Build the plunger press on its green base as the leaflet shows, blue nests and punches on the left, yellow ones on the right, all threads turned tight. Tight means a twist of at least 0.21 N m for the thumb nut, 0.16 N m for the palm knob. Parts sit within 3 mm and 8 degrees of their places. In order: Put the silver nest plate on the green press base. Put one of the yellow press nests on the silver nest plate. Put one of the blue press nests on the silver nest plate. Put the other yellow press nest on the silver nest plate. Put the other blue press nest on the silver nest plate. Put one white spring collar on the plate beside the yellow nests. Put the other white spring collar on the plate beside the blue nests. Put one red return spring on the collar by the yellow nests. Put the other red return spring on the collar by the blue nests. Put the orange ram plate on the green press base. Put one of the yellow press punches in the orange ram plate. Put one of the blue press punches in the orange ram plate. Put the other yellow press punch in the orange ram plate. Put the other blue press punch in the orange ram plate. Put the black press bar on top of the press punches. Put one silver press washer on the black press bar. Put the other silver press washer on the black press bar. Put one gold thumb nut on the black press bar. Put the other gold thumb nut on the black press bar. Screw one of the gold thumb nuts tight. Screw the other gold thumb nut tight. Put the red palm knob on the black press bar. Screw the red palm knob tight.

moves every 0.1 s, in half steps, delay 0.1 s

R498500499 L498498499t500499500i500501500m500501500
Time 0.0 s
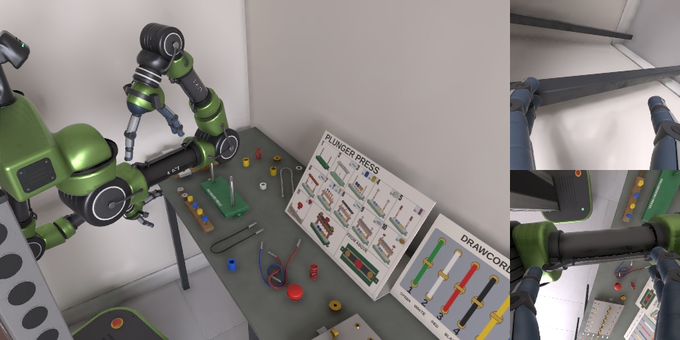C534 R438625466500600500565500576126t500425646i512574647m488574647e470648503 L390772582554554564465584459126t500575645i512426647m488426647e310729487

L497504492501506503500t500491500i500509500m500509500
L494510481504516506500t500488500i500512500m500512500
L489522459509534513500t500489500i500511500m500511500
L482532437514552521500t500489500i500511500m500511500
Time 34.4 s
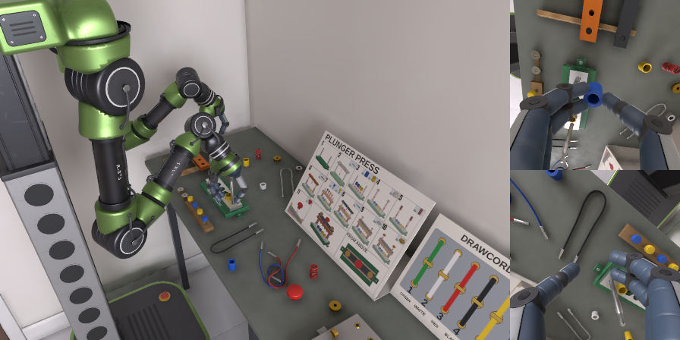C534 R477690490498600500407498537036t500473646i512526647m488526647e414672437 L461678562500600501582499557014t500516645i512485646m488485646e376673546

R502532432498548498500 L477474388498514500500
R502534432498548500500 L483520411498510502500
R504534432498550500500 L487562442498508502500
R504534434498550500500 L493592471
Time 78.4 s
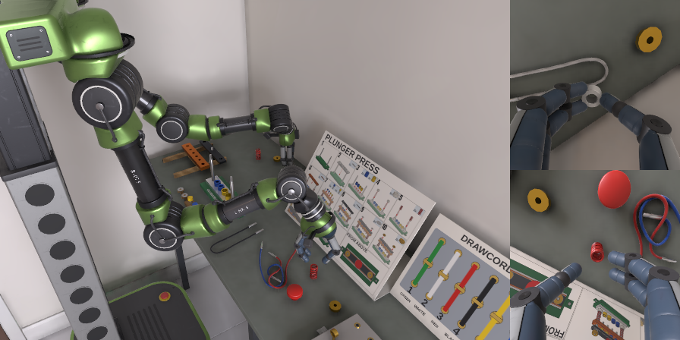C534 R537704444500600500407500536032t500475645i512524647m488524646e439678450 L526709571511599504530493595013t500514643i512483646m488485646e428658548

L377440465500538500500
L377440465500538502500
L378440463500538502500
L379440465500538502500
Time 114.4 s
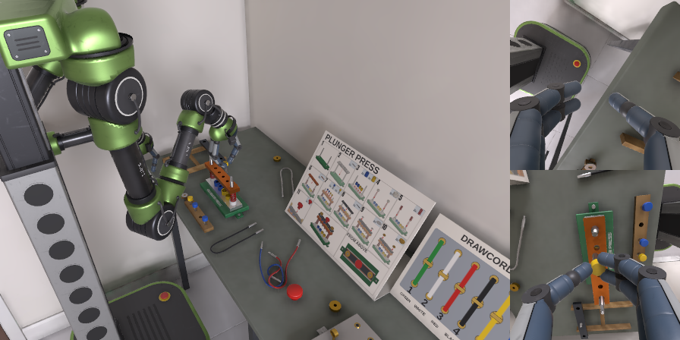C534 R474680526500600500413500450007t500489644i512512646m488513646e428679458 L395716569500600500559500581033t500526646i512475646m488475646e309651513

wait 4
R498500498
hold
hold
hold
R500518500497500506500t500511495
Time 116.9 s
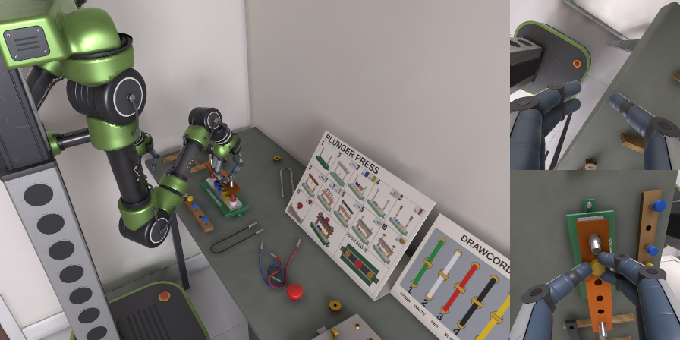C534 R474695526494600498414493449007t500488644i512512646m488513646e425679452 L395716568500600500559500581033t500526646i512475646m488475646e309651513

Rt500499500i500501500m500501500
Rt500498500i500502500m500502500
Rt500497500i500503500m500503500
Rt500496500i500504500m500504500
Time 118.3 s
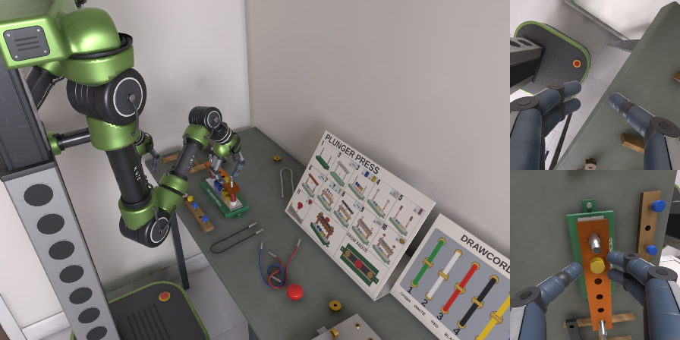C534 R474694526494600498414494449030t500476645i512522647m488522646e425679453 L395716568500600500559500581033t500526646i512475646m488475646e309651513

R470434478500504498500
R447464459500506498500
R429504441500506496500
R424540428500508496500
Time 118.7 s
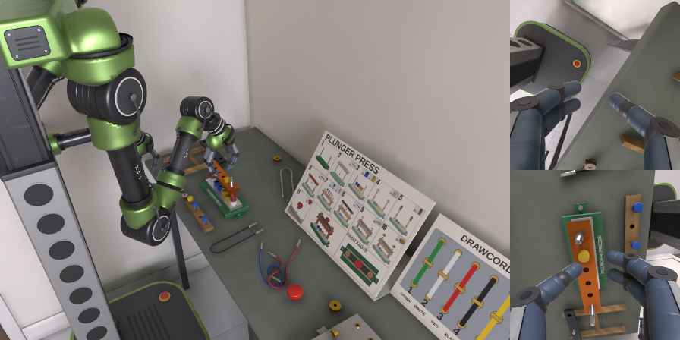C534 R470685523495600498413495451030t500476645i512522647m488522646e426679454 L395717569500600500559500581033t500526646i512475646m488475646e309651513

R431560419501508494500
R450572415501508494500
R468576414500508496500
R483568423502508496500
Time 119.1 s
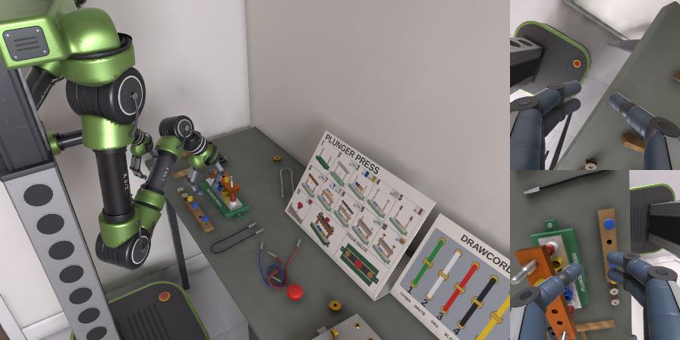C534 R458695509498600499410498456030t500476645i512522647m488522646e417677432 L394716568500600500559500581033t500526646i512475646m488475646e309651513

R494556437
R499534462
R500518482
hold
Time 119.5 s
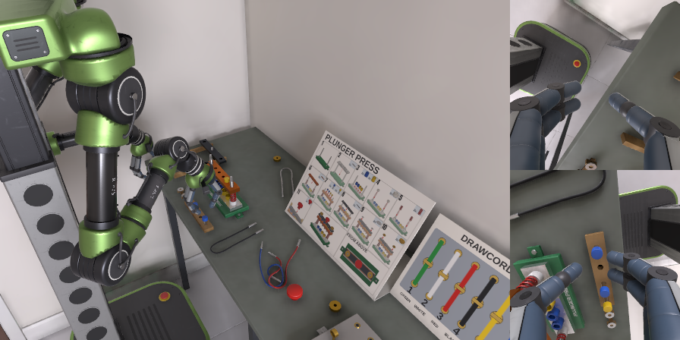C534 R456704499500600500409500458030t500476645i512522647m488522646e410672415 L394716568500600500559500581033t500526646i512475646m488475646e309651513

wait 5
R502500500
hold
hold
hold
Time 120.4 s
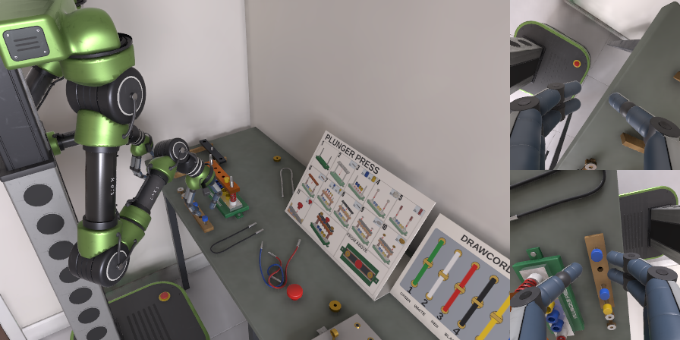C534 R456704499500600500409500458030t500476645i512522647m488522646e409671415 L394716568500600500559500581033t500526646i512475646m488475646e309651513

R500514502500502500500t500503500i500498499m500498500
R500530502t500505499i500495499m500496499
R498538500t500502500i500498500m500498500
R498536500t500505499i500495499m500496499
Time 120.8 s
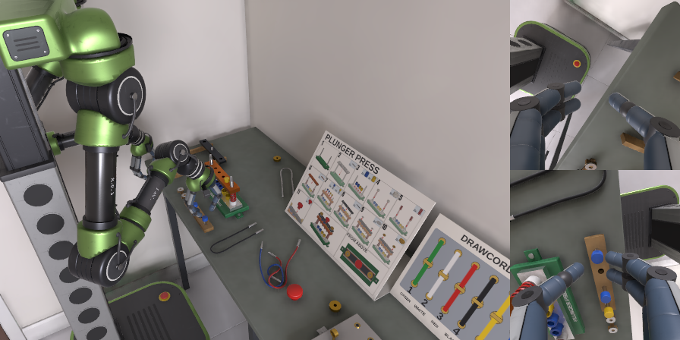C534 R456707499500600500409500459024t500479645i512520646m488520646e409671414 L394716568500600500559500581033t500526646i512475646m488475646e309651513

R500530500500500498500t500513496i500490497m500490498
R500526500t500502500i500498500m500499500
Rt500495502i500504501m500503501
hold
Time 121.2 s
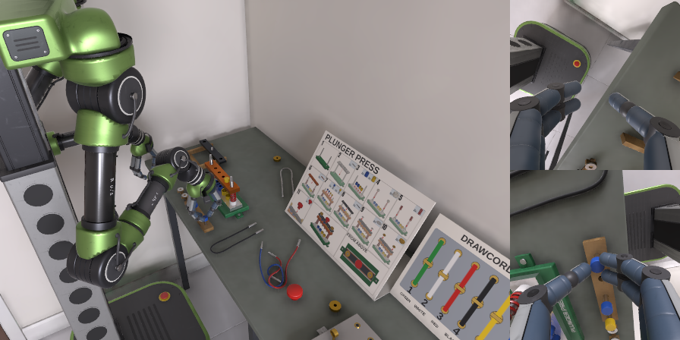C534 R456712499500600500409500459012t500485643i512514645m488515645e409670413 L394716568500600500559500581033t500526646i512475646m488475646e309651513

R500502500
hold
hold
Rt500505500i500496500m500496500
hold
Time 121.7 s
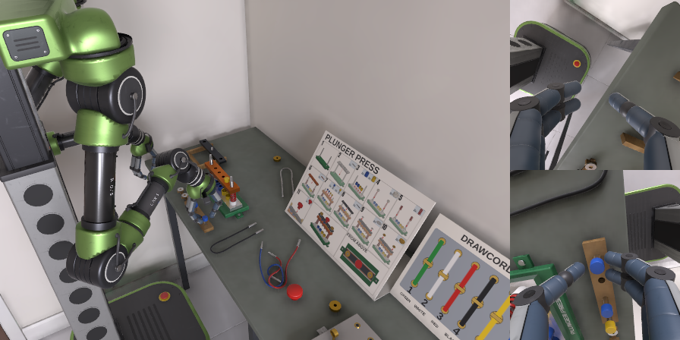C534 R456713499500600500409500459024t500479646i512520646m488519646e409670412 L394716568500600500559500581033t500526646i512475646m488475646e309651513

Rt500505500i500496500m500496500
Rt500505500i500496500m500496500
Rt500501499i500501500m500501500
Rt500508497i500495498m500495498
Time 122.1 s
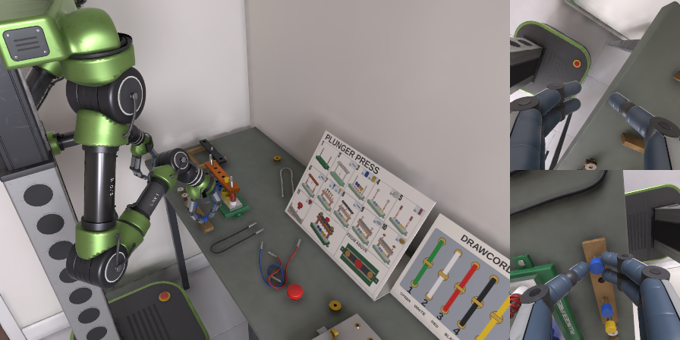C534 R456713499500600500409500459013t500485646i512515646m488515646e409670412 L394716568500600500559500581033t500526646i512475646m488475646e309651513

Rt500514494i500489496m500490496
Rt500515494i500488496m500488496
Rt500514494i500488496m500488496
Rt500512494i500489496
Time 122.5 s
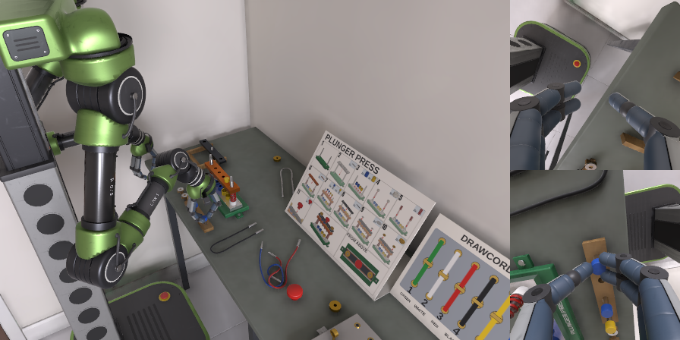C534 R456713499500600500409500459007t500489644i512513646m488513646e409670412 L394716568500600500559500581033t500526646i512475646m488475646e309651513

Rt500511495i500490496m500489496
Rt500510496i500491497m500490497
R500490500i500492497m500491497
R500472500t500509496
R502448502
R502424504t500508497i500493498m500492497
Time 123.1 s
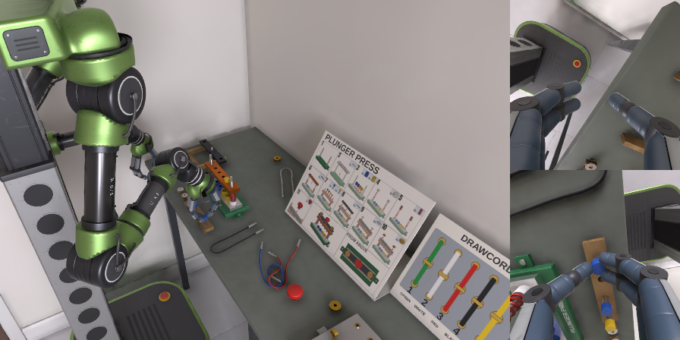C534 R456711499500600500409500459007t500489644i512513646m488513646e409670413 L394716568500600500559500581033t500526646i512475646m488475646e309651513

R506412521
R512410548498496500500t500507497
R519420577498494502500t500508496
R524432600498492502500i500493497
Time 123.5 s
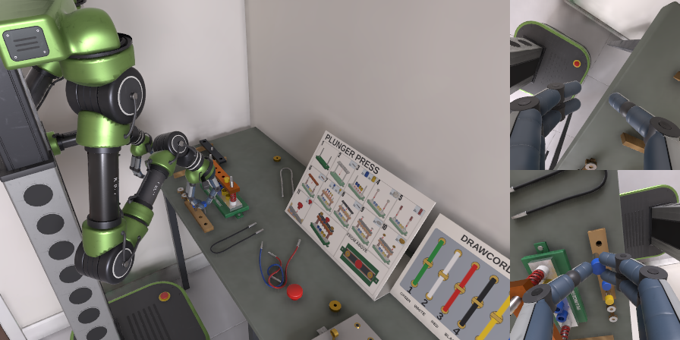C534 R457698502501600500409501459008t500489644i512513646m488513646e412673420 L394716568500600500559500581033t500526646i512475646m488475646e309651513

R527444610500492502500
R526450614500492500500
R527454612500492500500t500510496i500492497m500491496
R525456608500492500500t500511496i500491497m500490496
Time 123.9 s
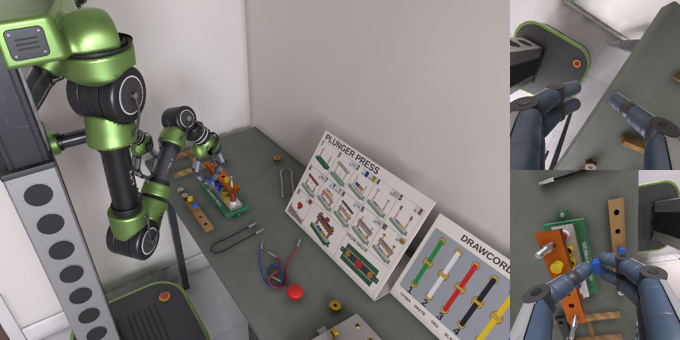C534 R461688519500600500411500454007t500489644i512513646m488513646e421679444 L395716569500600500559500581033t500526646i512475646m488475646e309651513

R523462595500492500500
R519470577502494500500t500511495i500491496m500490496
R514480552
hold
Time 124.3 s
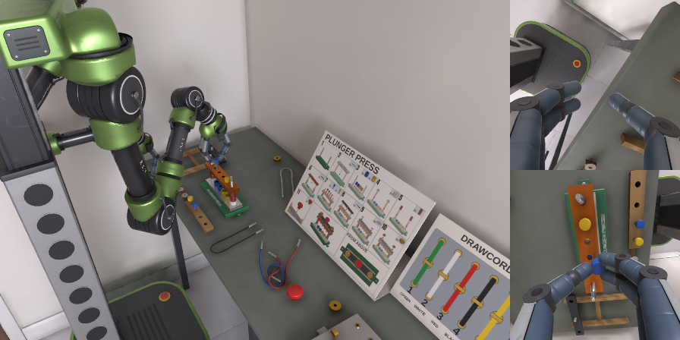C534 R465681536500600499413499451007t500489644i512513646m488513646e428678463 L395716569500600500559500581033t500526646i512475646m488475646e309651513

hold
R500498500
Rt500512495i500490496m500489495
Rm500488495
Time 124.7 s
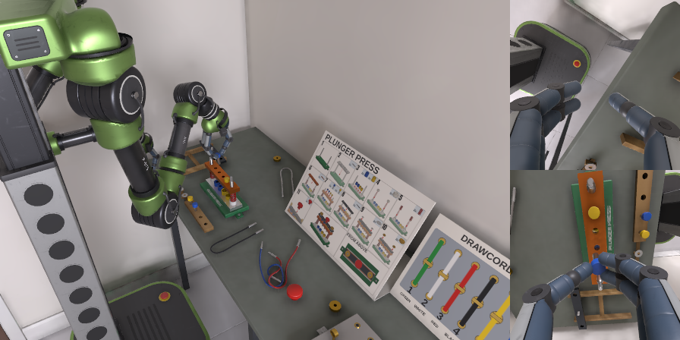C534 R466680539500600500413500450007t500489644i512513646m488513646e429677467 L395716569500600500559500581033t500526646i512475646m488475646e309651513

Ri500489496
Rt500513494
R498498498
R498498496
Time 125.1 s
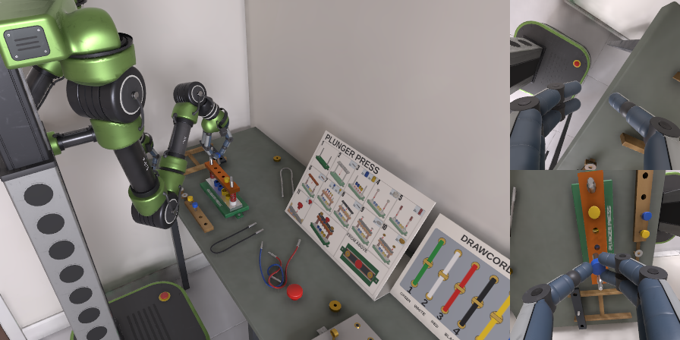C534 R466680540500600500413500450007t500489644i512512646m488513646e429677467 L395716569500600500559500581033t500526646i512475646m488475646e309651513

hold
hold
hold
R500520500496500503500
R502538500493500507500
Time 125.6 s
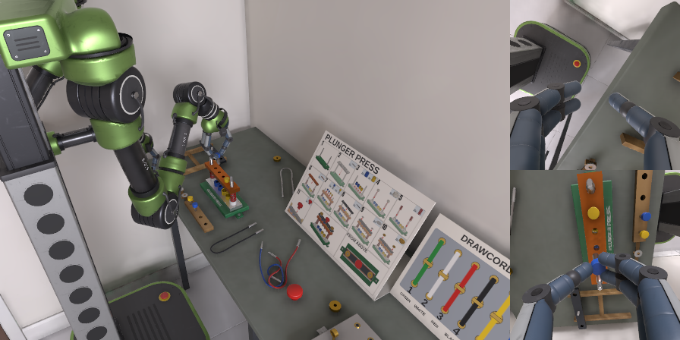C534 R466680539500600500413500450007t500489644i512512646m488513646e429677467 L395716569500600500559500581033t500526646i512475646m488475646e309651513

R502548500493500509500
R502542498495500509500t500512495i500490496
R502532498
R500524498
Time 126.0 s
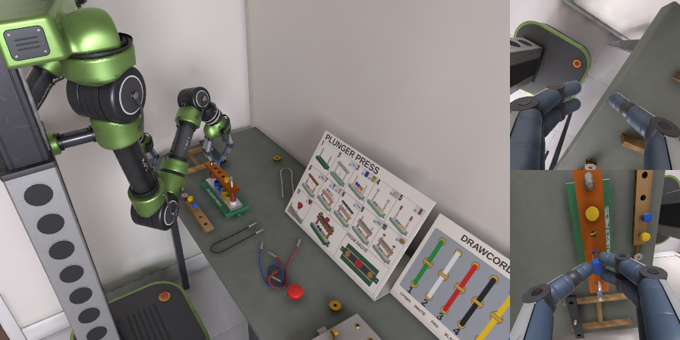C534 R466686539496600496414494450007t500489644i512512646m488513646e429678465 L395716569500600500559500581033t500526646i512475646m488475646e309651513

R500528500
R500534500
R500534498
R500530498
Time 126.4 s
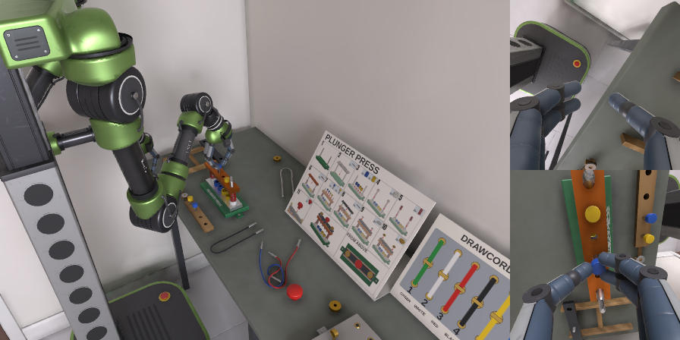C534 R466690539494600496414493450007t500489644i512512646m488513646e429678463 L395716569500600500559500581033t500526646i512475646m488475646e309651513

R500518498
hold
hold
hold
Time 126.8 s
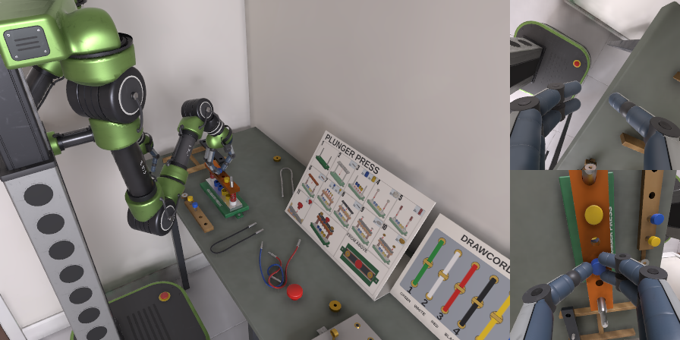C534 R467695539494600496414493450007t500489644i512513646m488513646e428678461 L395716569500600500559500581033t500526646i512475646m488475646e309651513

Rt500506498i500495498m500494498
Rt500501500i500499500m500499500
Rt500498500i500501500m500501500
Rt500497500i500503500m500502500
Rt500496500i500503500m500503500
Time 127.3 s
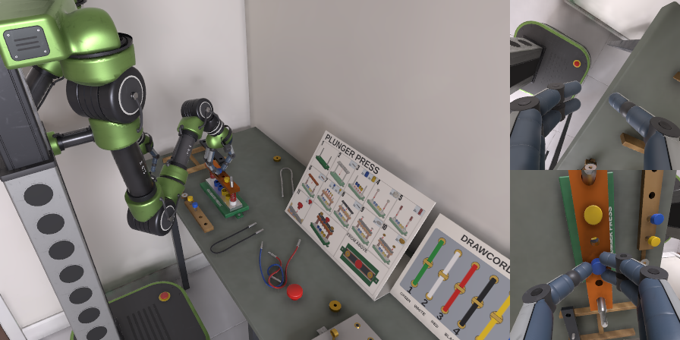C534 R467695539494600496414493450009t500488644i512514646m488514646e428678461 L395716568500600500559500581033t500526646i512475646m488475646e309651513

Rt500491501i500507500m500507500
Rt500489501i500508500m500509500
Rt500490501i500505500m500505500
Rt500496500
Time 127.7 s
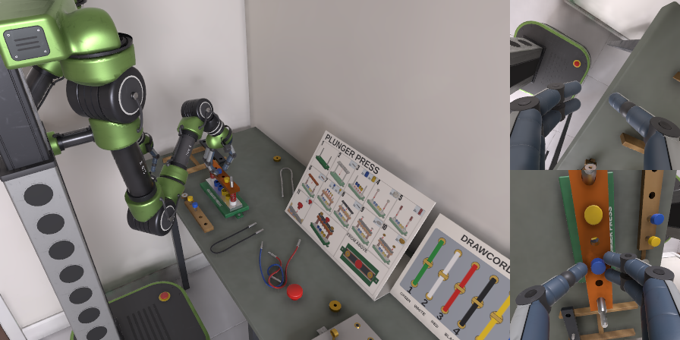C534 R467695539494600496414493450019t500482644i512519646m488519646e428678461 L395716569500600500559500581033t500526646i512475646m488475646e309651513

Rt500499500
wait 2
R500486500
R498462500
R485446492
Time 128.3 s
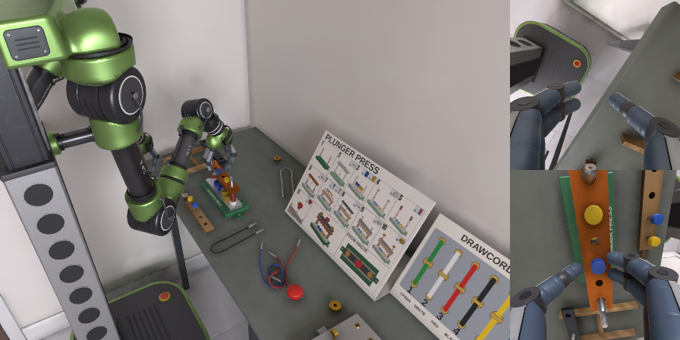C534 R467695539494600496414493450029t500476645i512522646m488522646e428678462 L395716569500600500559500581033t500526646i512475646m488475646e309651513

R462442477500498498500
R434466460502498496500
R412506447505500495500
R402544442505500493500
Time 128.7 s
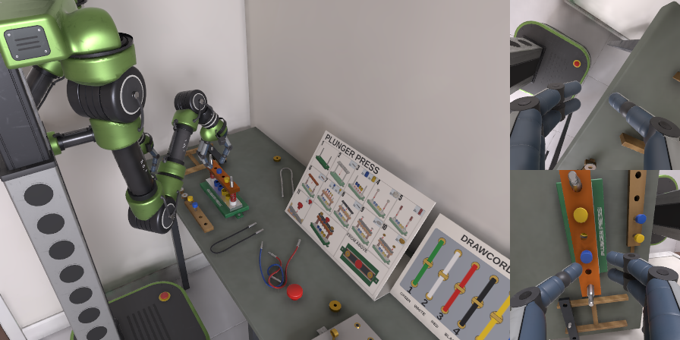C534 R462687537495600496414494450029t500476645i512522646m488522646e427678462 L395717569500600500559500581033t500526646i512475646m488475646e309651513

R402570442505500493500
R419580450
R442580463502500498500
R466566478
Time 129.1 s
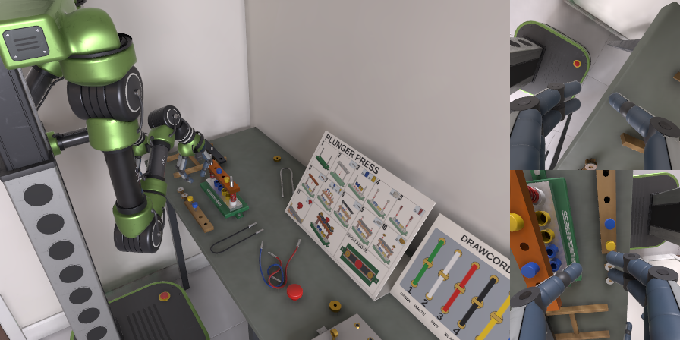C534 R446696527500600499414500450029t500476645i512522646m488522646e423679443 L394716568500600500559500581033t500526646i512475646m488475646e309651513

R485540490
hold
hold
hold
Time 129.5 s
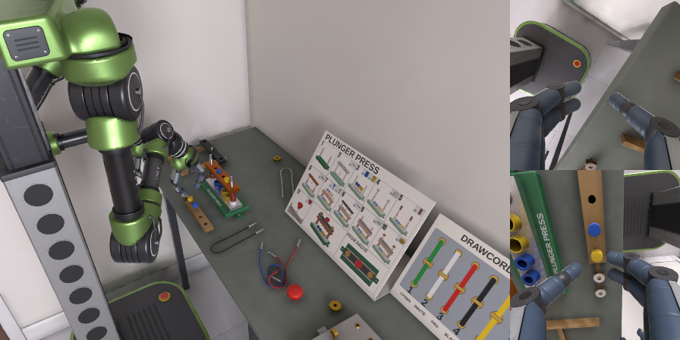C534 R441704524500600500414500450029t500476645i512522646m488522646e423678435 L395716568500600500559500581033t500526646i512475646m488475646e309651513

hold
R498516500t500501500i500499500m500499500
R498530500t500510497i500492498m500492498
R498538500t500502500i500499500m500498500
R500534500502500498500t500511497i500491498m500491498
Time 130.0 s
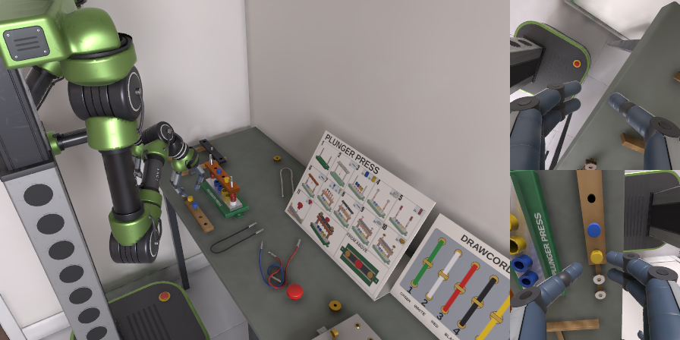C534 R441706524500600499414500450025t500478644i512520646m488521646e423678434 L395716568500600500559500581033t500526646i512475646m488475646e309651513

R500530500t500497502i500502501m500502501
R500526500t500504499i500496499m500496499
Rt500495502i500504501m500504501
Ri500503501m500503501
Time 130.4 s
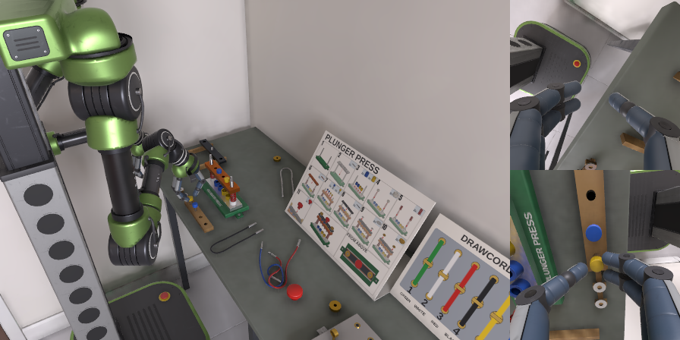C534 R441712525500600500414501450017t500482644i512517645m488517646e423677432 L394716568500600500559500581033t500526646i512475646m488475646e309651513

R500502500
hold
hold
Rt500504500i500496500m500496500
hold
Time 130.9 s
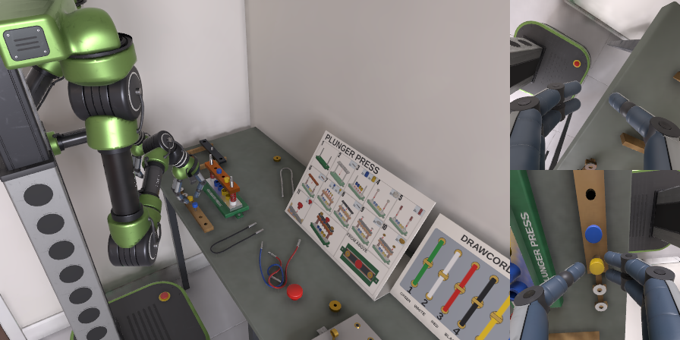C534 R441713525501600500414501450023t500479645i512519646m488520646e423677432 L394716568500600500559500581033t500526646i512475646m488475646e309651513

Rt500504500i500496500m500495500
Rt500504500i500496500m500495500
Rt500503499i500498499m500498499
Rt500512495i500491497m500491497
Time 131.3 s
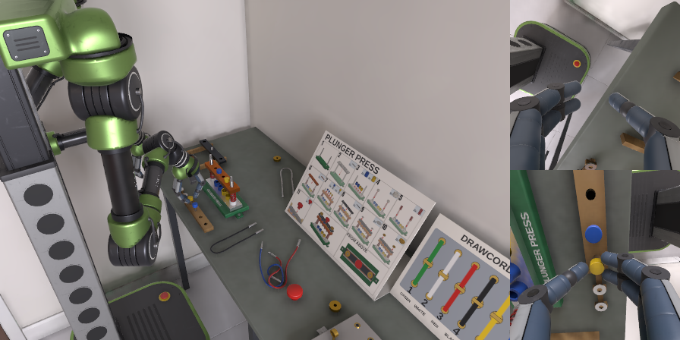C534 R441713525501600500414501450014t500484645i512515646m488515646e423677432 L395716568500600500559500581033t500526646i512475646m488475646e309651513

Rt500503499i500498499m500498499
Rt500510496i500492497m500492497
Rt500517492i500485494m500485494
Rt500520490i500483493m500483493
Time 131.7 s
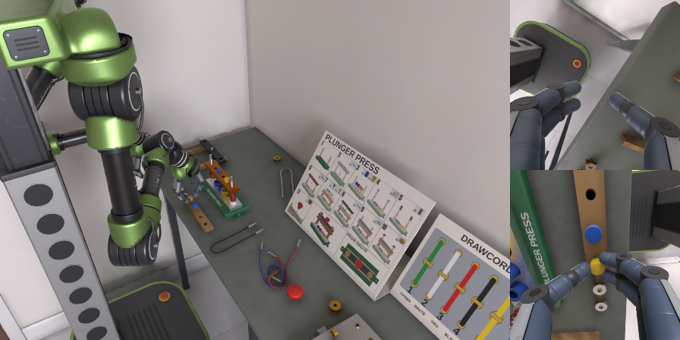C534 R441713525501600500414501450009t500487644i512513646m488513646e423677432 L394716568500600500559500581033t500526646i512475646m488475646e309651513

Rt500518491
Rm500486494
Rt500516492i500485494
Ri500486494
R500490500t500516493m500487495
R500472498t500515493
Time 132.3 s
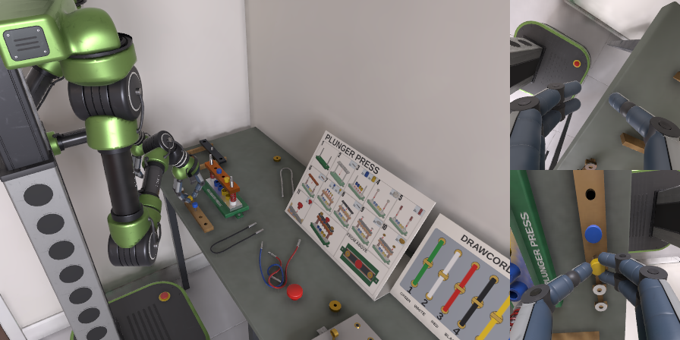C534 R441713525500600500414501450006t500488644i512512645m488511645e423677432 L394716568500600500559500581033t500526646i512475646m488475646e309651513

R502448500
R504424500
R518410504i500487495m500488495
R541406511t500514494
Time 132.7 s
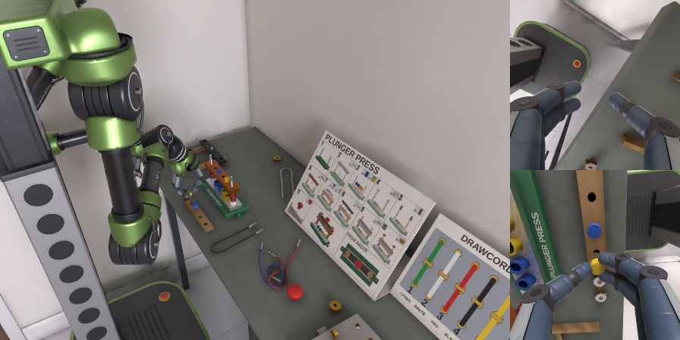C534 R441706525501600501414501450006t500488644i512512645m488511646e423678434 L395716568500600500559500581033t500526646i512475646m488475646e309651513

R568412518
R588422525
R597430528
R601438528
